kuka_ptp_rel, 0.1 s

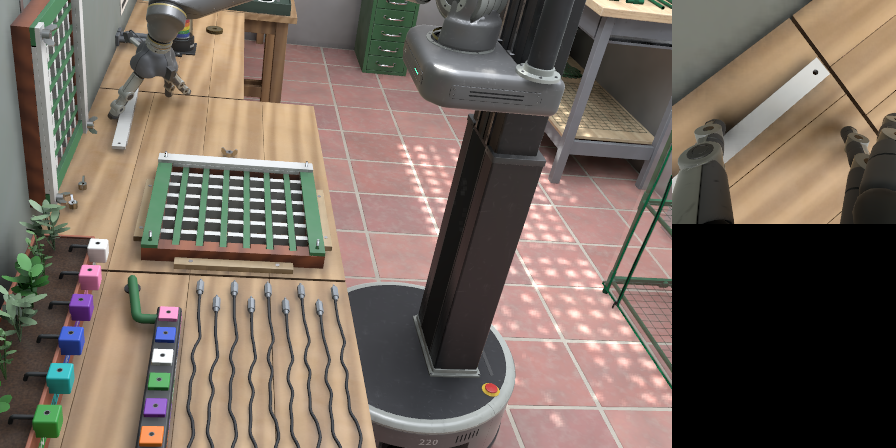R joints 52 95 71 69 -129 75 135, 756 -284 807, 23 -26 -94, -66 -75 5, 152, tips 0 -93 176, 30 124 157, 0 91 178, -30 122 159. Torso joints 850. Base. Camera 543 1468 1600, -16 -83 -54, -99 10 13

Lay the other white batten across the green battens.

PTP_REL {A1 0.25, A2 -0.46, A3 0.02, A4 0.57, A5 0.17, A6 0.24, A7 0.07}
GRIP(152.0)
